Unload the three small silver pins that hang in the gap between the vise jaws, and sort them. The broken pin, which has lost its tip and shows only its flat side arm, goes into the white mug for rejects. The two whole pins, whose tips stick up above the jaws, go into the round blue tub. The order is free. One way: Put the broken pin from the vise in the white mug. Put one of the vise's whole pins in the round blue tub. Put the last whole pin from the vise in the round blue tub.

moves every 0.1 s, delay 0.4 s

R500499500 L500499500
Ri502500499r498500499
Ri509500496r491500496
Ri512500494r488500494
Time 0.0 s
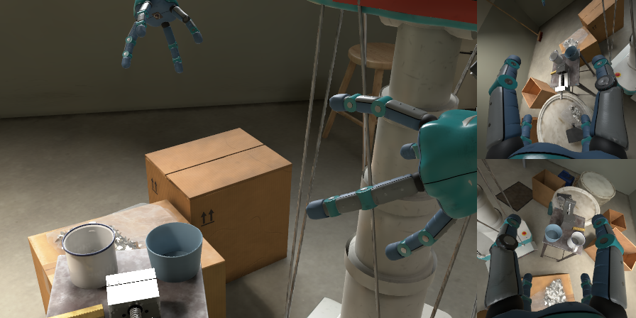C529 R467574487516565425407535510126t500427623i572500623m500572623r428500623e523539560 L532562357440552560571500571126t500573623i573500623m500427623r427500623e635527342

Ri520500487r480500487
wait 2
Ri506500496r494500496
hold
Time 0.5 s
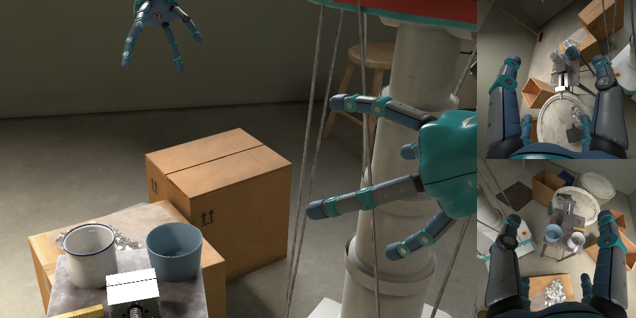C529 R467574487516565425407535510126t500427623i582500619m500572623r418500619e523539560 L532562357440552560571500571126t500573623i573500623m500427623r427500623e635527342

Rt500501500m500499500
R500502493502500500500t500509500m500491500
R498508480506500501500t500512500m500488500
R497513469509500502500t500511500m500489500
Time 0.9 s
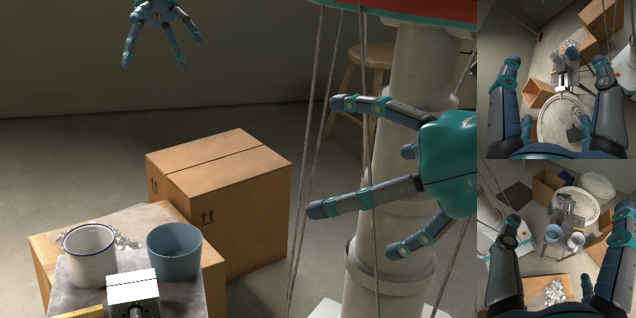C529 R467574487516565425407535510126t500427623i595500609m500572623r405500609e523539560 L532562357440552560571500571126t500573623i573500623m500427623r427500623e635527342

R496516463511501502500t500508499m500490499
R496517461512501502500t500506500m500490500
R496517460512500502500t500505500m500489500e470521476
R497517460512500502500t500506500m500488500e470523470
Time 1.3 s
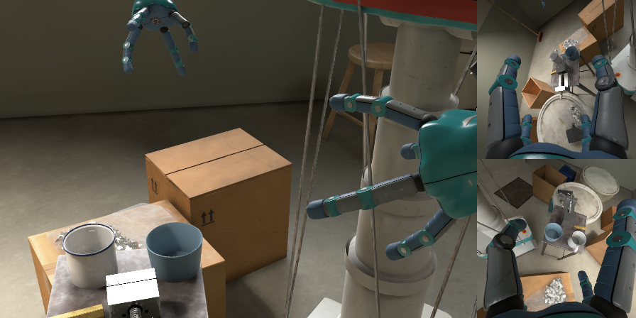C529 R466578480515570431406533513108t500439623i596500608m500561624r404500608e518542558 L532562357440552560571500571126t500573623i573500623m500427623r427500623e635527342

R496517460512500502500t500507500m500489498
R496517460512501502500t500508500m500489494
R496518460511501503500t500508500m500488490
R497519461511500503500t500507498m500488490
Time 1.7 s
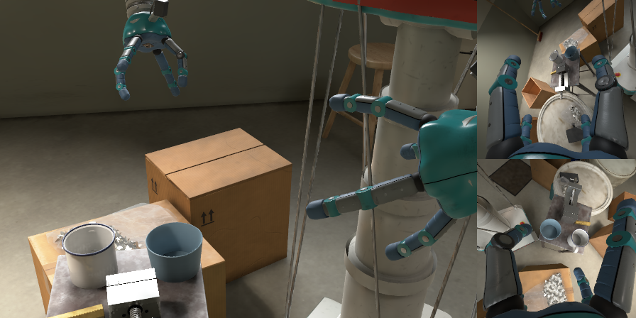C529 R465586463512582444406527519088t500446623i596500608m500548623r404500608e506550547 L532562357440552560571500571126t500573623i573500623m500427623r427500623e635527342

R497520462512500502500t500507496m500489493
R496521463512500502500t500509493m500489497
R496523464512501502500t500512490m500490499
R497525465512501502500t500512492m500488500
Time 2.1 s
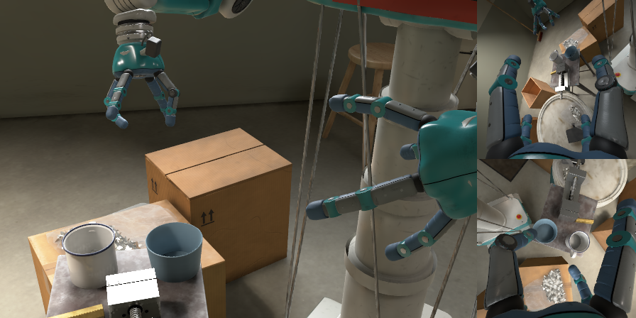C529 R463593448509590457405521523066t500455623i596500608m500535616r404500608e496557535 L532562357440552560571500571126t500573623i573500623m500427623r427500623e635527342

R498526466511500502500t500509495m500488500
R498528467511500502500t500506499m500489500
R497529469512501502500t500505499m500494499
R497530471511501503500t500505500m500496500
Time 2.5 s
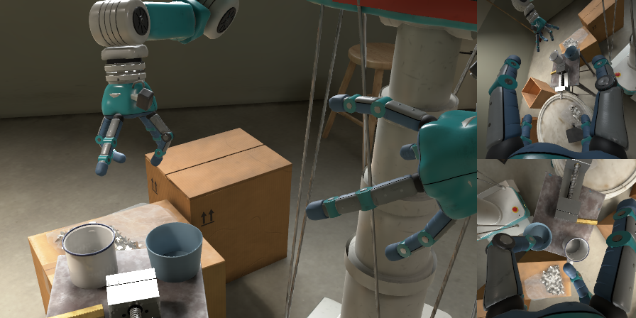C529 R462605430505597476405512528037t500470613i596500608m500521611r404500608e486563510 L532562357440552560571500571126t500573623i573500623m500427623r427500623e635527342

R498530473511500503500t500509500m500498500
R499527479508500502500t500513500
R499522484t500502498m500495497
R499514491t500507494i496500503m500486489r504500503
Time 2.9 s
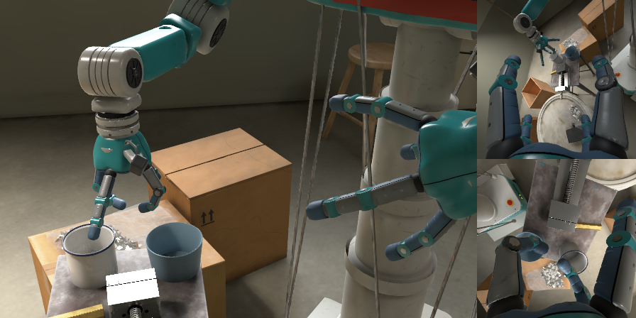C529 R460616418502600491405505530021t500477611i596500608m500511611r404500608e483563495 L532562357440552560571500571126t500573623i573500623m500427623r427500623e635527342

R500505496500500500500t500502500i500500501m500498499r500500501
Rt500508497i498500502m500494495r502500502
Rt500500503i502500498m500508505r498500498
Rt500501502
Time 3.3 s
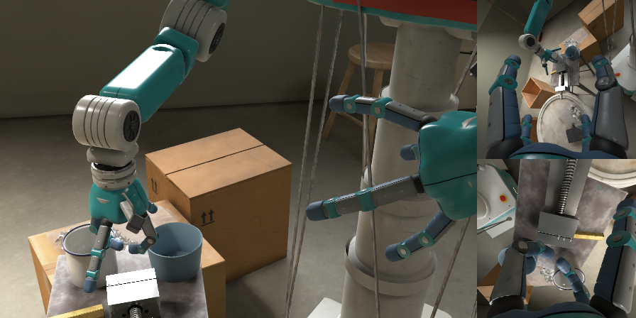C529 R460628409500600500405500530006t500486609i595500609m500505608r405500609e483561477 L532562357440552560571500571126t500573623i573500623m500427623r427500623e635527342

hold
Rt500500501m500503502
hold
hold
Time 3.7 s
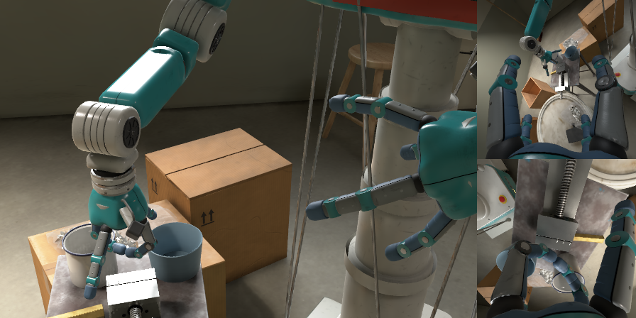C529 R460629409500600500405500530003t500490610i595500609m500507609r405500609e483561477 L532562357440552560571500571126t500573623i573500623m500427623r427500623e635527342

hold
hold
R501498501
hold
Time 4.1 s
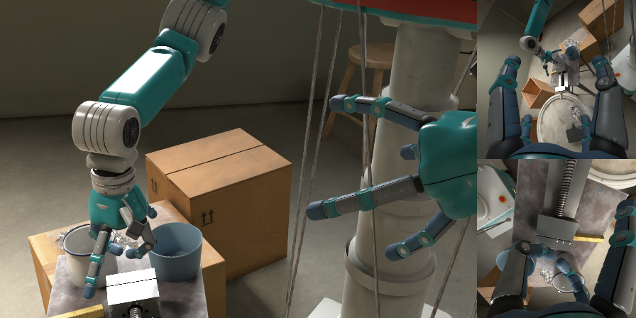C529 R460628409500600500405500530005t500490611i596500608m500509611r404500608e483561477 L532562357440552560571500571126t500573623i573500623m500427623r427500623e635527342

R500498501
hold
hold
hold
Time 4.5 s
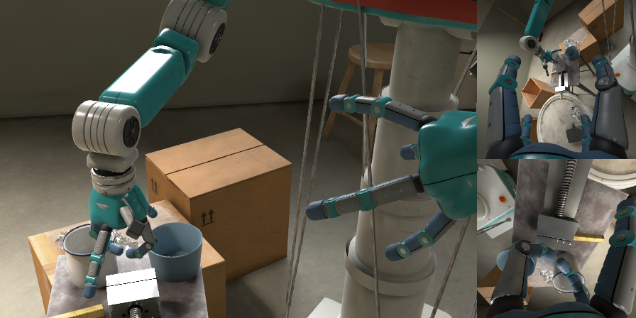C529 R460628409500600500405500530006t500490611i596500608m500509611r404500608e483561477 L532562357440552560571500571126t500573623i573500623m500427623r427500623e635527342

hold
hold
R500511500
R500523499500501500500
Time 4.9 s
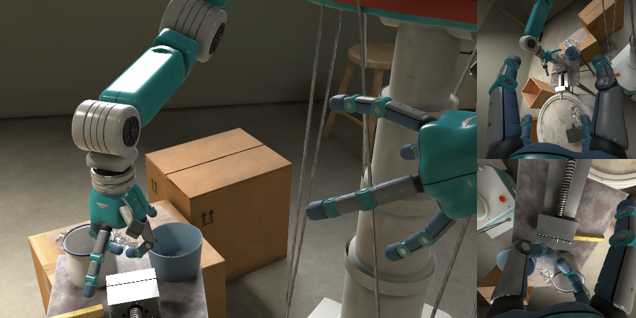C529 R460628409500600500405500530006t500490611i596500608m500509611r404500608e483561477 L532562357440552560571500571126t500573623i573500623m500427623r427500623e635527342

R500527499
R500523499
R500516501
R501509500
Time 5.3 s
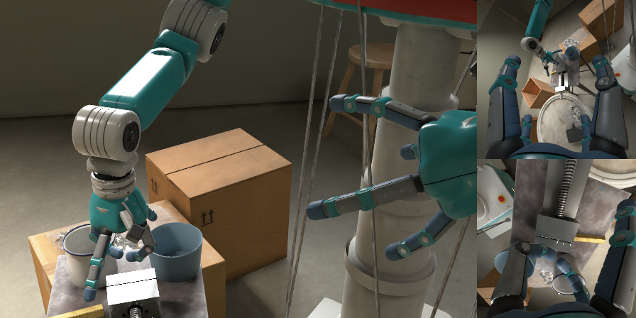C529 R460632409500600500405500530006t500490611i596500608m500509611r404500608e483561476 L532562357440552560571500571126t500573623i573500623m500427623r427500623e635527342

R501504500
hold
hold
hold
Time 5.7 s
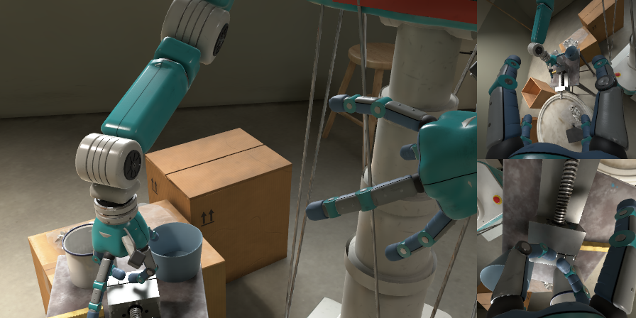C529 R459641409500600500405500531006t500490611i596500608m500509611r404500608e485560472 L532562357440552560571500571126t500573623i573500623m500427623r427500623e635527342

R500499501t500505500m500495500
hold
Rt500505500m500495500
Rt500501499m500498499
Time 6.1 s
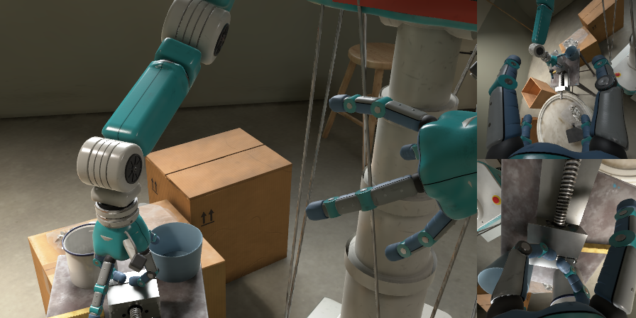C529 R460642409500600500405500531006t500490611i596500608m500509611r404500608e485560471 L532562357440552560571500571126t500573623i573500623m500427623r427500623e635527342

Rt500503498i499500501m500495497r501500501
Rt500503497i497500503m500495496r503500503
Ri495500504r505500504
Ri495500504r505500504
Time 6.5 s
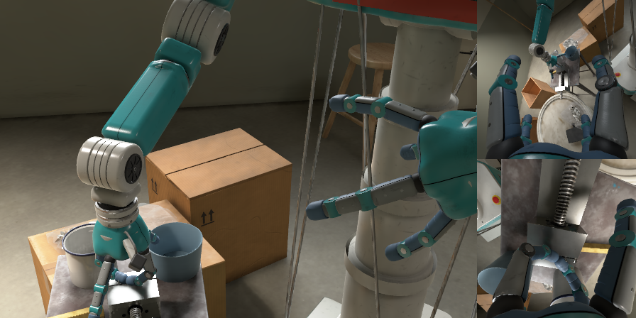C529 R460642409500600500405500531000t500495611i596500608m500505611r404500608e485560471 L532562357440552560571500571126t500573623i573500623m500427623r427500623e635527342

Rt500502499i495500504m500497498r505500504
Ri496500503r504500503
Ri496500503r504500503
R500497500i496500503r504500503
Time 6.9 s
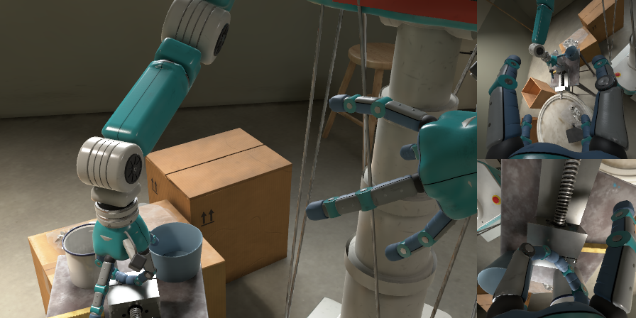C529 R460642409500600500405500531000t500495611i592500612m500505611r408500612e485560471 L532562357440552560571500571126t500573623i573500623m500427623r427500623e635527342

R500493500
R500490500
R500489501
R500487501
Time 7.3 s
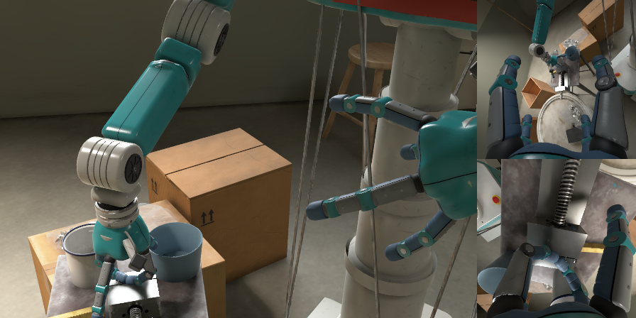C529 R460642409500600500405500531000t500495611i588500615m500505611r412500615e485560471 L532562357440552560571500571126t500573623i573500623m500427623r427500623e635527342

R500484501
R495483506
R488484515
R480488525
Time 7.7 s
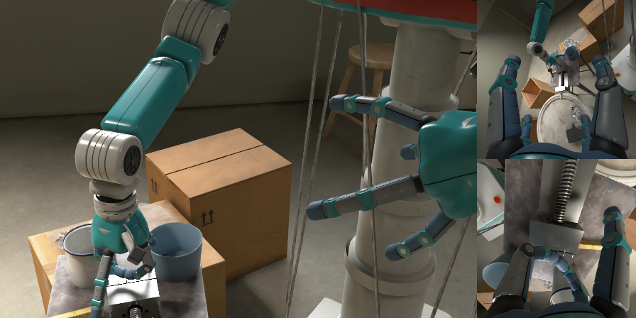C529 R459637409500600500405500531000t500495611i586500617m500505611r414500617e484560473 L532562357440552560571500571126t500573623i573500623m500427623r427500623e635527342

R474494533i501500499r499500499
R471498536
R471498535e486495526
R475498530
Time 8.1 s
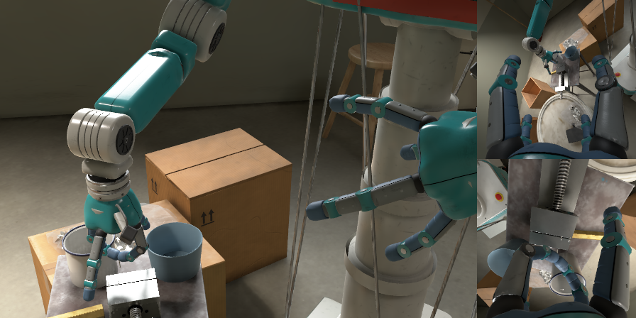C529 R456632413500600500405500531000t500495611i586500617m500505611r414500617e483561477 L532562357440552560571500571126t500573623i573500623m500427623r427500623e635527342

R480499524
R488500516
R495500508
R499500502
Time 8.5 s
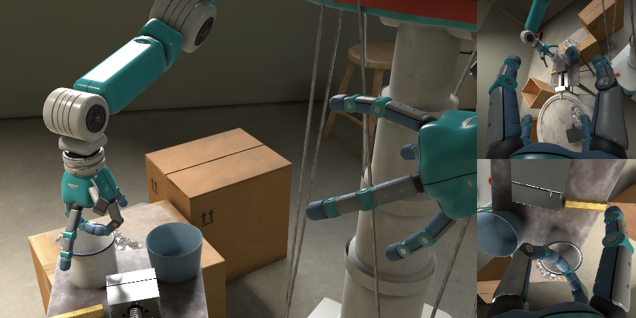C529 R442631429500600500405500531000t500495611i586500616m500505611r414500616e476559491 L532562357440552560571500571126t500573623i573500623m500427623r427500623e635527342

hold
hold
hold
R500509501
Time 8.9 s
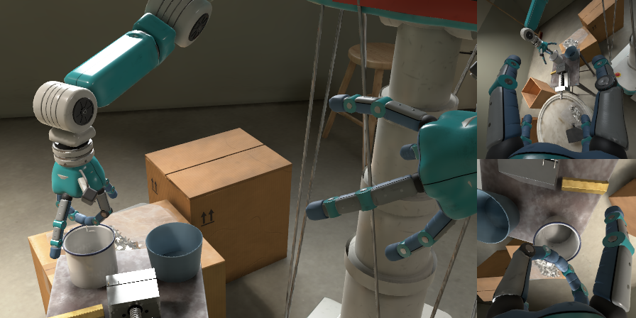C529 R439632433500600500405500531000t500495611i587500616m500505611r413500616e475559493 L532562357440552560571500571126t500573623i573500623m500427623r427500623e635527342

R500519501
R501522501
R501519501
R500510501
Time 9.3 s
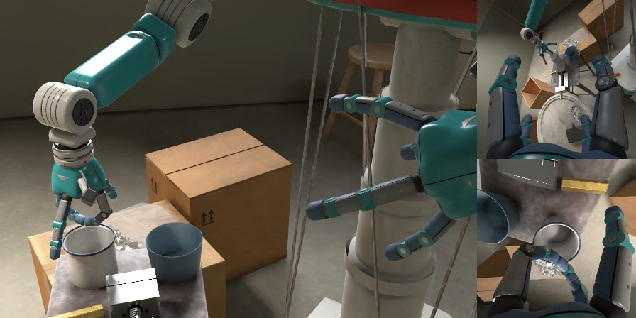C529 R439633433500600500405500531000t500495611i587500616m500505611r413500616e475559492 L532562357440552560571500571126t500573623i573500623m500427623r427500623e635527342

hold
R501499500
hold
hold
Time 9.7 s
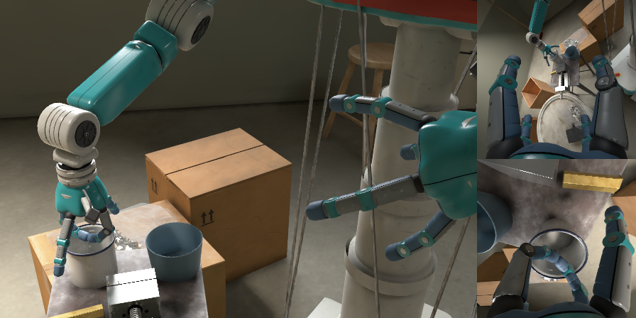C529 R439641433500600500405500531000t500495611i587500616m500505611r413500616e476559488 L532562357440552560571500571126t500573623i573500623m500427623r427500623e635527342

hold
Rt500501499i505500497m500498499r495500497
Rt500499500i507500495m500500501r493500495
Rt500492500i507500495m500508500r493500495
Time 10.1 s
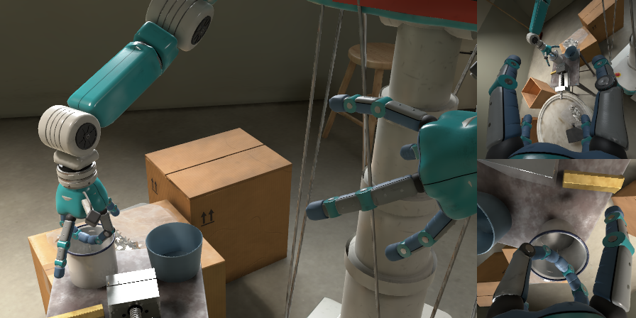C529 R439641433500600500405500531000t500495611i587500616m500505611r413500616e476559488 L532562357440552560571500571126t500573623i573500623m500427623r427500623e635527342

Rt500491500i505500496m500509500r495500496
Rt500494500m500507500
hold
Ri501500499r499500499
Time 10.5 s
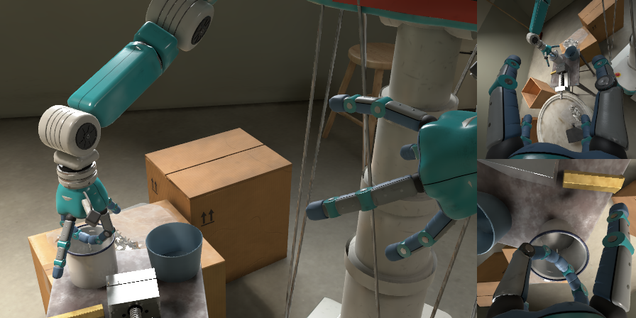C529 R439641433500600500405500531000t500494611i592500612m500505611r408500612e476559488 L532562357440552560571500571126t500573623i573500623m500427623r427500623e635527342

hold
hold
hold
hold
